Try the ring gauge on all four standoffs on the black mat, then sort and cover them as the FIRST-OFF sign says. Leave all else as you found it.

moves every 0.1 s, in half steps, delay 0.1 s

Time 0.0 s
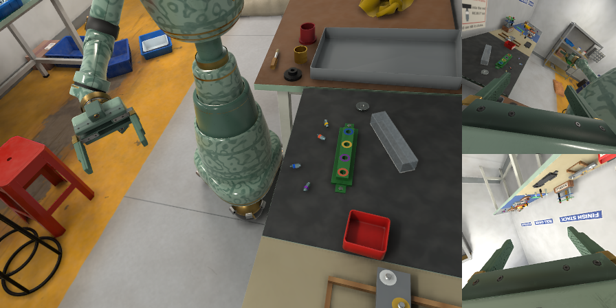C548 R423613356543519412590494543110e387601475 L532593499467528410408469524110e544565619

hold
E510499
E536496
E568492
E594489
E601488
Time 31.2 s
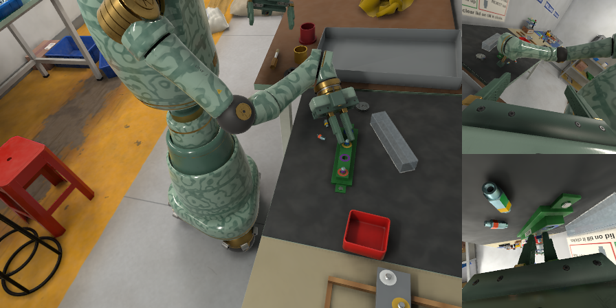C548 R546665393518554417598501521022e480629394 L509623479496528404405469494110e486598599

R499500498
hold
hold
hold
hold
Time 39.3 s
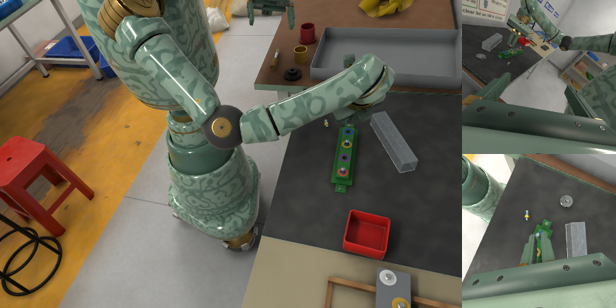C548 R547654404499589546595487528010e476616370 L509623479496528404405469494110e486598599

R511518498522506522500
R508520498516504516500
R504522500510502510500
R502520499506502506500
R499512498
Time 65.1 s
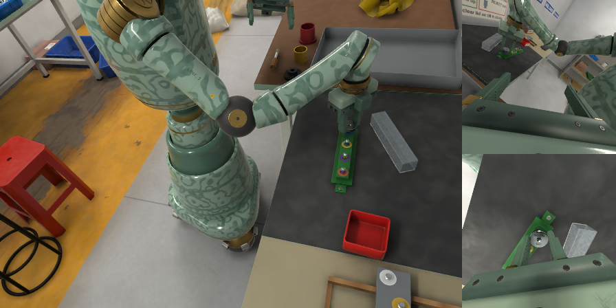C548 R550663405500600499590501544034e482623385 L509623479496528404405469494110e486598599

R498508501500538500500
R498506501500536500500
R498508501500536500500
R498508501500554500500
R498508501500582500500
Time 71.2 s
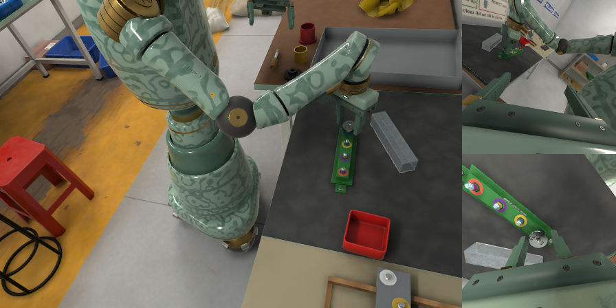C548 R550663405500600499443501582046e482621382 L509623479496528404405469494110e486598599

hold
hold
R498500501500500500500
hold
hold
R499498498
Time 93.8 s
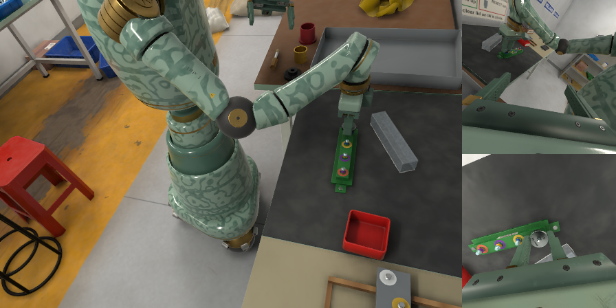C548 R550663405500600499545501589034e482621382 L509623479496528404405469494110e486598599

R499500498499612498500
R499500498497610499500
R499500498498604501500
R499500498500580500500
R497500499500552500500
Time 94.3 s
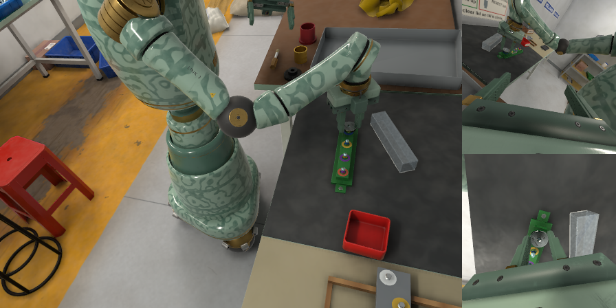C548 R550663405499600499599501511034e482621382 L509623479496528404405469494110e486598599

R497500499500540500500
R497500499498536501500
R497500499498536501500
R497500499500540500500e499504505
R497500499500566500500
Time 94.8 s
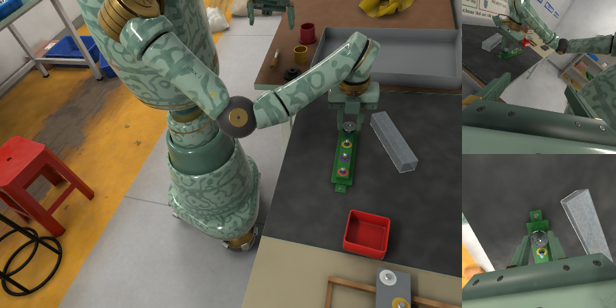C548 R550663405500600499596500473034e482621382 L509623479496528404405469494110e486598599

R497500499500594500500
R497502499500606500500
R497502499500610500500
R497502499500610500500e500504504
R497502499500610500500
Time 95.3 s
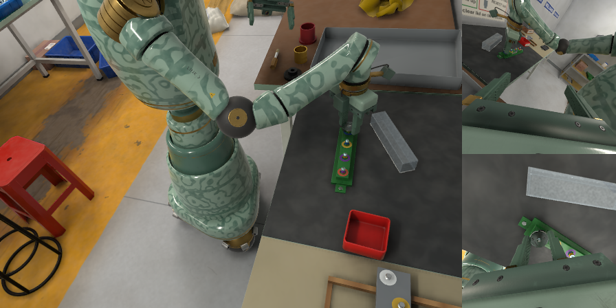C548 R550663404500600499539499408034e482621382 L509623479496528404405469494110e486598599

R498502501500610500500
R498502501500610500500
R498502501500610500500
R498502501501610497500e498506504
R498502501501610497500
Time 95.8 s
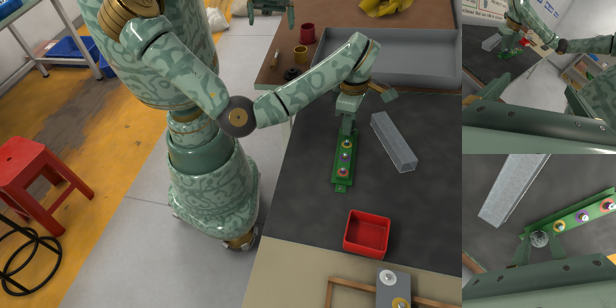C548 R550664404499600499441499419034e482621383 L509623479496528404405469494110e486598599

R498502501501610497500
R498502501500610500500
R498502501500602500500
R498502501500564500500
R498502501501522497500
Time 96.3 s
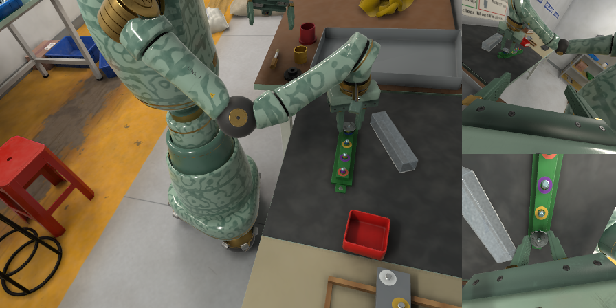C548 R550664404499600499400499503034e482621383 L509623479496528404405469494110e486598599

hold
R500502500500500500500
hold
hold
R498502501500498500513
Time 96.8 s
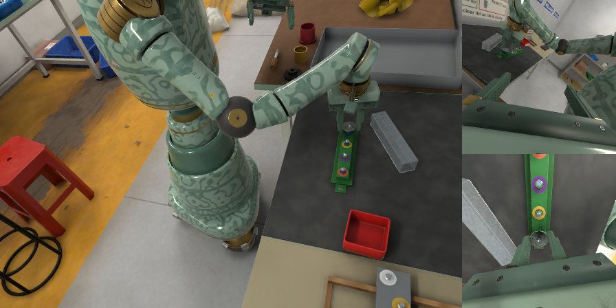C548 R550664404500600499400500508034e482621383 L509623479496528404405469494110e486598599

R498502501500490500500
R501500502500454500500e500504507
R501498502500416500500
R498498501501398502500
R499498498501396502500
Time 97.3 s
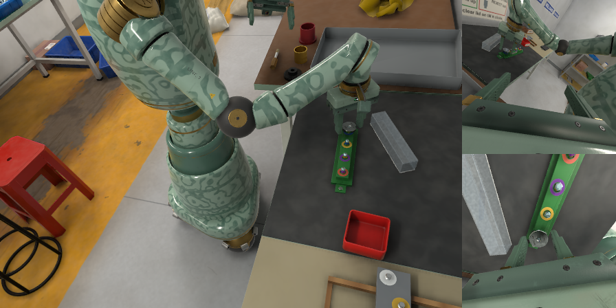C548 R550664405500600499403500475047e482622383 L509623479496528404405469494110e486598599

R500500500501396502500e501502502
R498500501500396500500
R498500501498394501500
R499498498498394501500
R500498500501396502500e501500502
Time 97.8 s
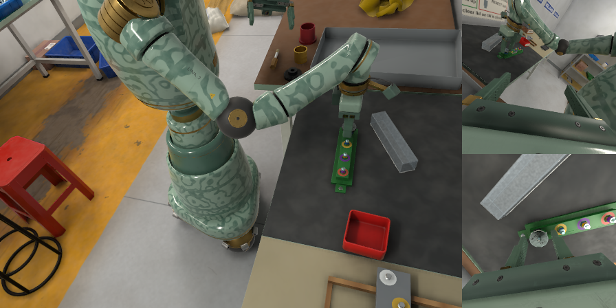C548 R550664404500600499476499403047e482622383 L509623479496528404405469494110e486598599

R500498500501396502500
R498500501501396502500
R500500500500396500500
R500500500500396500500e499502503
R500498500500396500500
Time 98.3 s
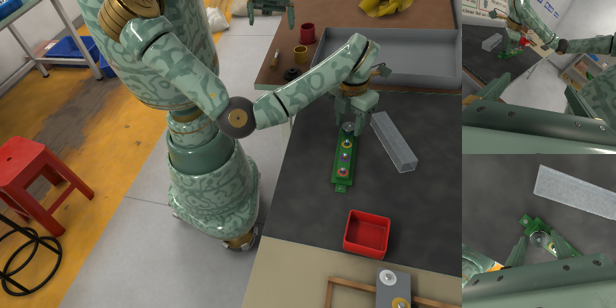C548 R550664404500600499567500426047e482621382 L509623479496528404405469494110e486598599

R498498501499396503500
R498498501499394503500
R500500500500396500500e499502503
R500500500500396500500
R500498500500396500500
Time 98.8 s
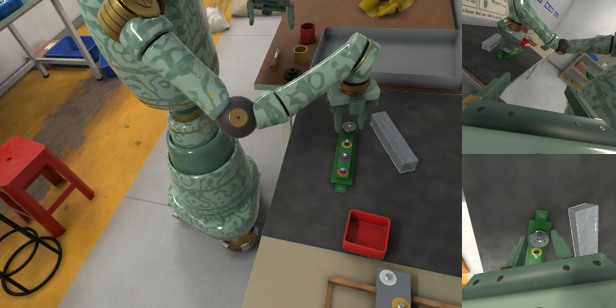C548 R550664404500600499599501515047e482621382 L509623479496528404405469494110e486598599

R499498498501400502500
R499500498501424502500e499504503
R500500500500452500500
R499498503500464500500
R498498501500466500500
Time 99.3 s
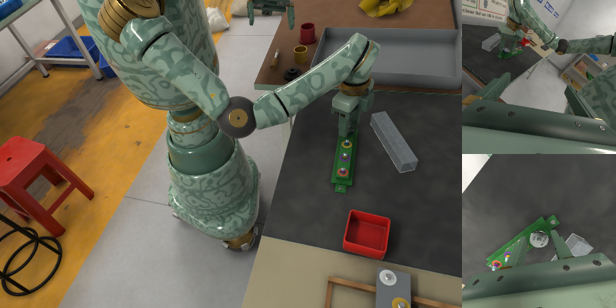C548 R550664404499600499566501575047e482621383 L509623479496528404405469494110e486598599

R499500498500466500500
R499500498500468500478
R500498500500482500500
R498498501500502500500
R498500501500546500500
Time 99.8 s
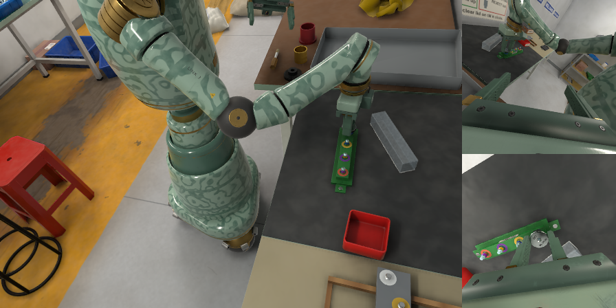C548 R550664404499600499546501589034e482621382 L509623479496528404405469494110e486598599

R500500500499590498500
R500498500499610498500e499502503
R500498500499610498500
R498500501499610498500
R497500499501612497500
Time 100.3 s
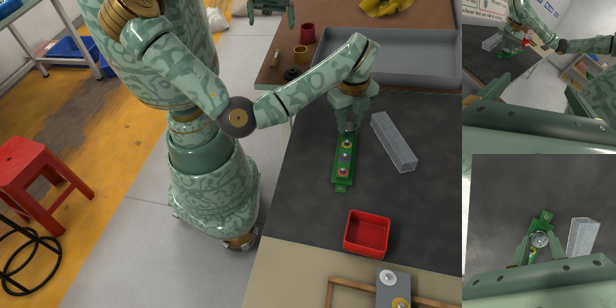C548 R550664404500600499597501524034e482621382 L509623479496528404405469494110e486598599

R499498498502612499500e499504503
R500500500500606500500
R500500500500580500500
R498498501500554500500
R497498499500540500500
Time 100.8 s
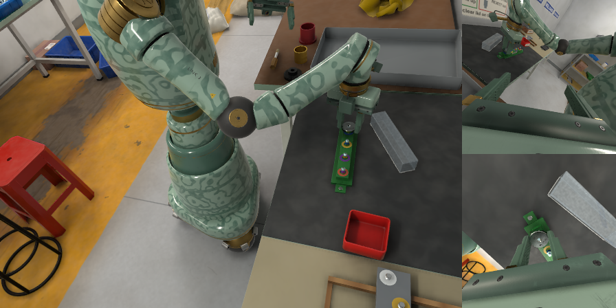C548 R550664404500600499579500439034e482622383 L509623479496528404405469494110e486598599

R499500498499536498500
R500500500500536500500
R498500501500542500500
R498500501500568500500
R499500498499594498500e499504505
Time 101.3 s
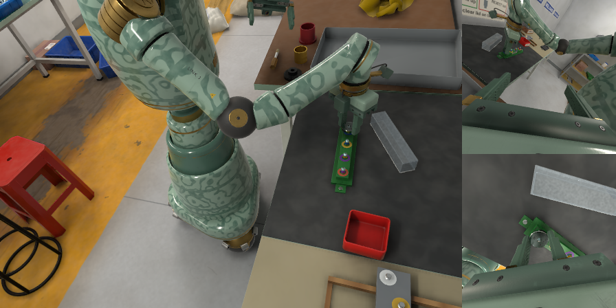C548 R550664404500600499550499413034e482621382 L509623479496528404405469494110e486598599

R499500498499608498500
R497500499499612498500
R497500499500612500500
R497500499502610499500
R497500499500612500500e500504504
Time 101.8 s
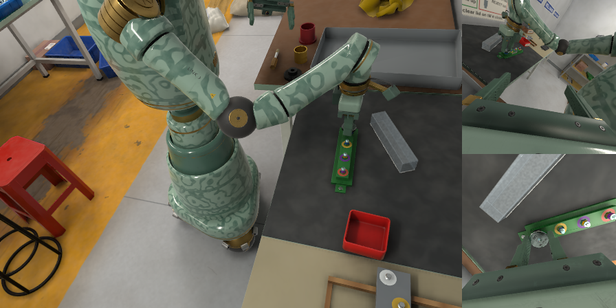C548 R550664404499600499454499411035e482622383 L510623479496528404405469494110e486598599

R500498500500470500500
hold
hold
hold
hold
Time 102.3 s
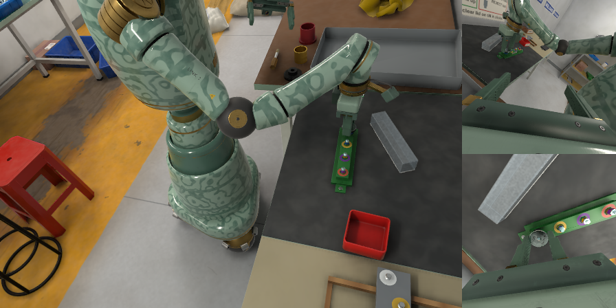C548 R550664404499600500457499410035e482622383 L509623479496528404405469494110e486598599

R500498500500454500500
R500498500500408500500
R500498500500392500500
R500498500500392500500
R500498500500392500500
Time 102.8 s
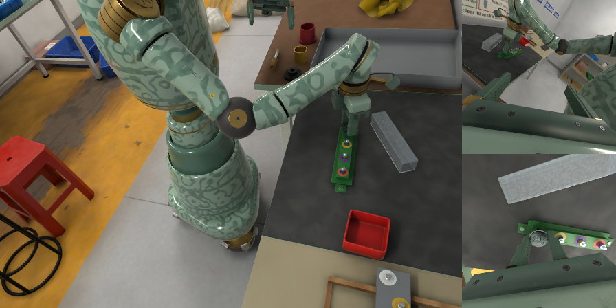C548 R550664404500600499519499402035e482621382 L509623479496528404405469494110e486598599

R500498500501392502500e500500504
R501498502499390503500
R499500503500390500500
R499498503500390500500
R499498503501392502500e498502501
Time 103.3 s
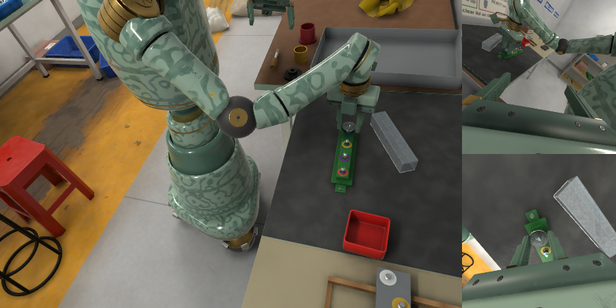C548 R550664404499600499590500456035e482621382 L509623479496528404405469494110e486598599

R499498503501392502500
R499498503501390502500
R498498501501390502500
R498498501501390502500e498504501
R497498502501390502500
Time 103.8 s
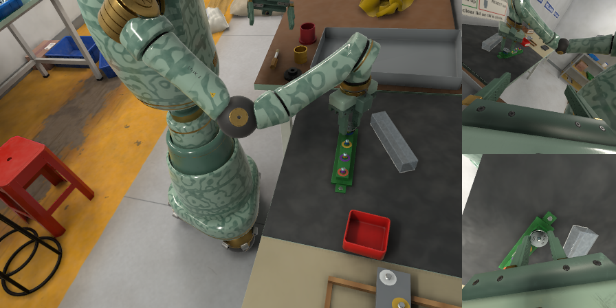C548 R550664404500600499578501562035e482621382 L510623479496528404405469494110e486598599

R497500502501392502500
R497500502501392502500
R497498502501390502500e499500503
R497498499500390504500
R497500499500390504500
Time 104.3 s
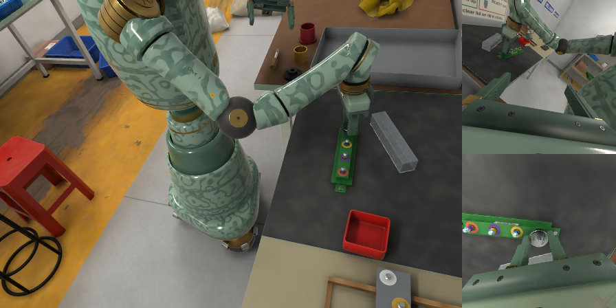C548 R550664404500600499487501599035e482621382 L510623479496528404405469494110e486598599

R497500499501392502500
R497498499500400500512e498504501
R497498499500436500500
R497500499500486500500
R499500498500544500500
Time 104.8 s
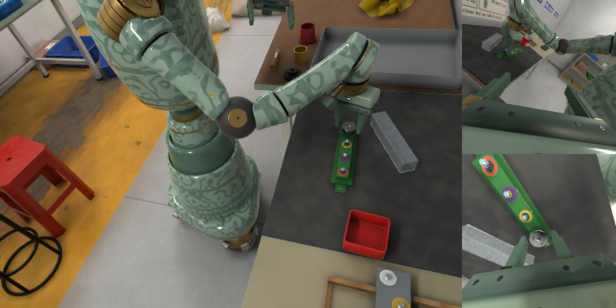C548 R550663404500600499421500561047e482621382 L509623479496528404405469494110e486598599

R500500500500590500500
R500498500500610500500
R498498501500612500500
R498500501499612498500e499504503
R500500500499612498500
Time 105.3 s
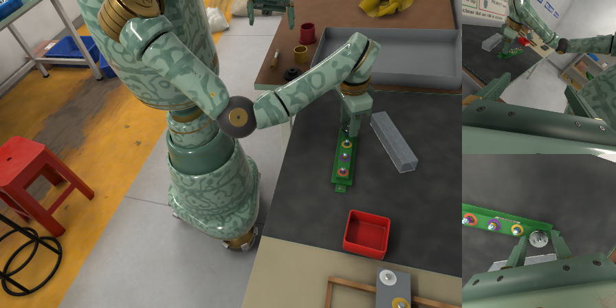C548 R550664404499600499495501600047e482621382 L509623479496528404405469494110e486598599

R500498500499612498500
R500498500499612498500
R498500501499610498500e499502503
R499500498500612500500
R500498500502612499500
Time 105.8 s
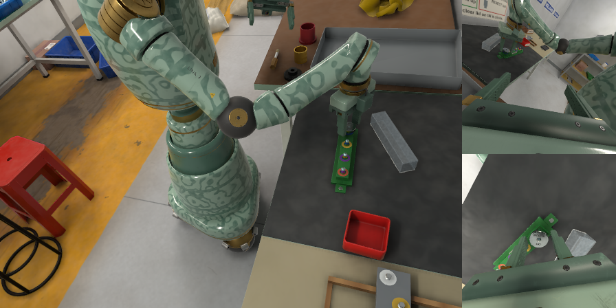C548 R550664404500600499584501555047e482621382 L509623479496528404405469494110e486598599

R500498500499612498500
R498500501499612498500e498504504
R498500501499612498500
R498500501499610498500
R499498498500610500500
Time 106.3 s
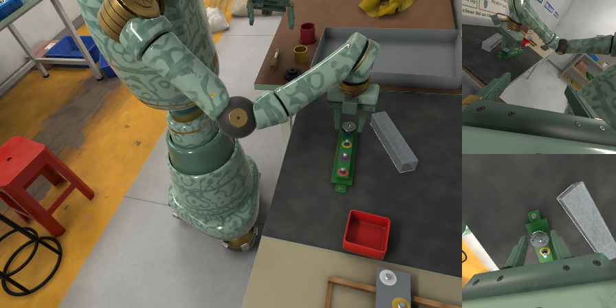C548 R550664405500600499589500455047e482621382 L509623479496528404405469494110e486598599

R499498498502612499500e499502503
R500498500501612497500
R498500501499612498500
R498500501500612500500
R500500500500612500500
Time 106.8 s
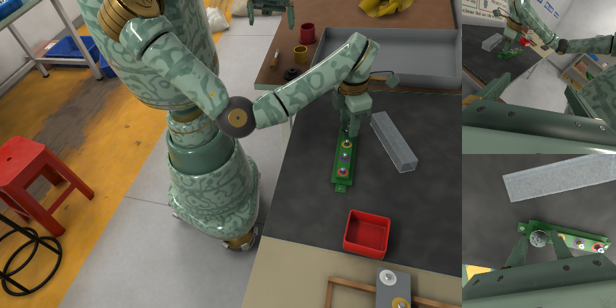C548 R550664404500600499505499400047e482621382 L509623479496528404405469494110e486598599

R500498500499612498500e499502503
R500498500499612498500
R498500501499610498500
R500500500499612498500
R500498500501604497500
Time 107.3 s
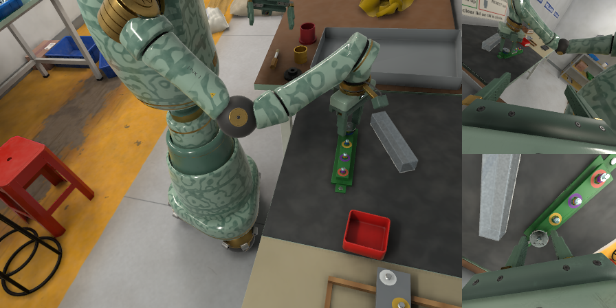C548 R550664405499600499416499445047e482621383 L509623479496528404405469494110e486598599

R500498500501566497500
R497500499500524500500
R497500499
hold
R500498500500500500478
R500498500500498500500
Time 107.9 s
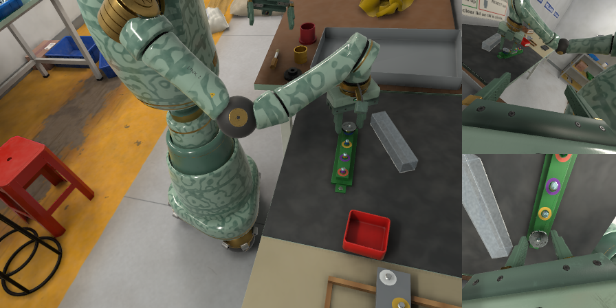C548 R550664404499600499402499482047e482621382 L509623479496528404405469494110e486598599

R500498500500490500500e499506505
R498500501500452500500
R498500501500412500500
R500500500501392502500
R500500500501388502500
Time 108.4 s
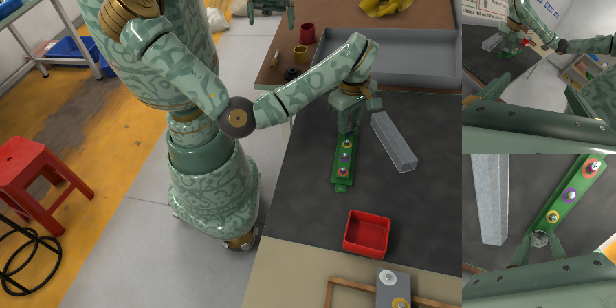C548 R550664404500600499419499441034e482621382 L509623479496528404405469494110e486598599

R500500500501388502500e499502503
R498500501501388502500
R498500501498388501500
R498500501498388501500
R500500500501388502500e499502503
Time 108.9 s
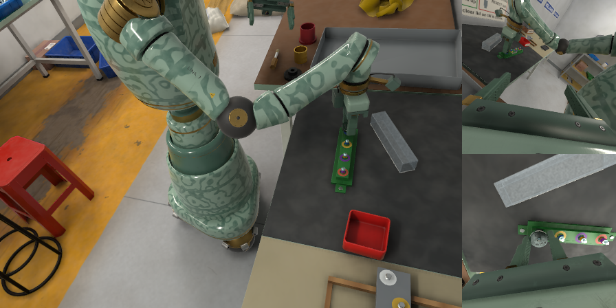C548 R550664404500600499511499401034e482621382 L509623479496528404405469494110e486598599

R500500500502388503500
R498500501501388502500
R498500501500390500500
R498500501500390500500e499504503
R498500501499388503500
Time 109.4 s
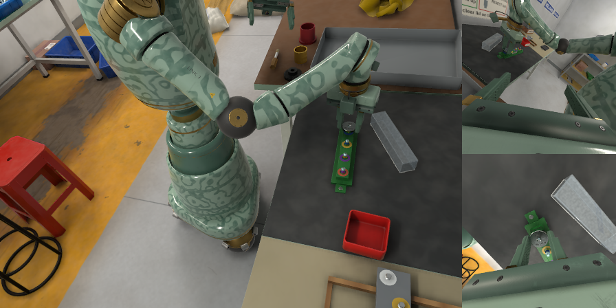C548 R550664404500600499591500459034e482621382 L509623479496528404405469494110e486598599

R500500500499388503500
R499500498501388502500
R497500499501388502500e497504502
R498500501500388500500
R498498501500388500500
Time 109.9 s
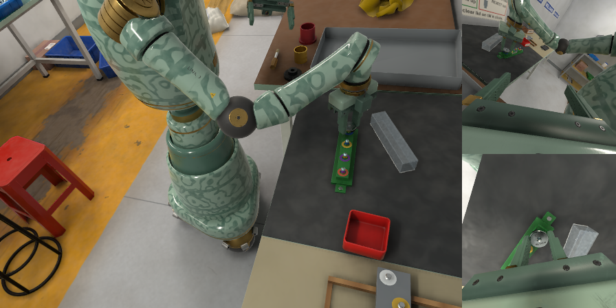C548 R550663404499600499581501559034e482621382 L509623479496528404405469494110e486598599

R500498500501388502500
R500498500501388502500e502500503
R499498498501390502500
R498498501500390500500
R500498500500388500500
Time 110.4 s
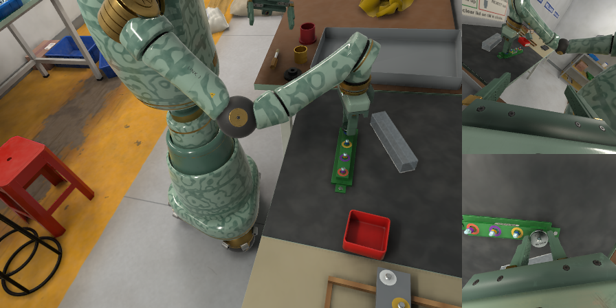C548 R550663404499600499500501600034e482621382 L509623479496528404405469494110e486598599

R500500500501388502500e499502503
R499498498501396502512
R498498501500436500500
R498500501500486500500
R500500500500544500500
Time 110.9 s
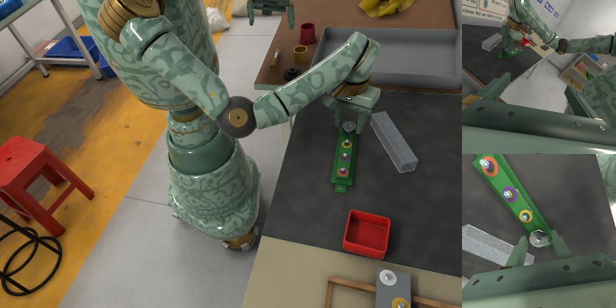C548 R550663404500600499421500561046e482621382 L509623479496528404405469494110e486598599

R500500500499588498500
R500498500499606498500e499504503
R497498499499608498500
R498500501500608500500
R500500500500608500500
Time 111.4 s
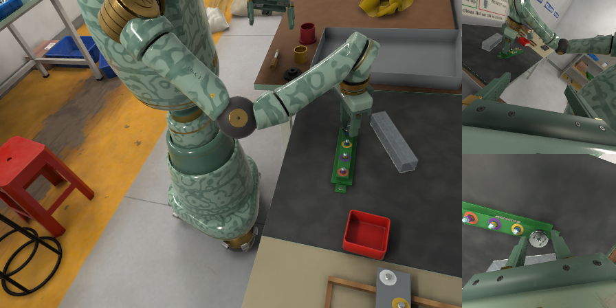C548 R550663404500600499492501600046e482621382 L509623479496528404405469494110e486598599

R500498500499610498500e499502503
R499498498499608498500
R498500501499608498500
R500500500499610498500
R500500500499610498500
